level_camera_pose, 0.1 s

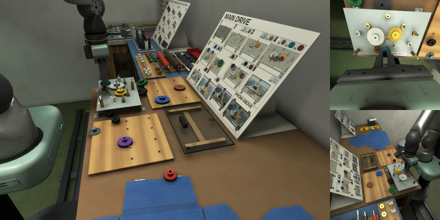R -214 277 661, 0 100 1, 36 1 -93, 12. Base. Camera 362, -1 53 85, 100 2 0
R447569415500600501536501407012 B500500500

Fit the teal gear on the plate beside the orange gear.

R447571415500600501536501407010
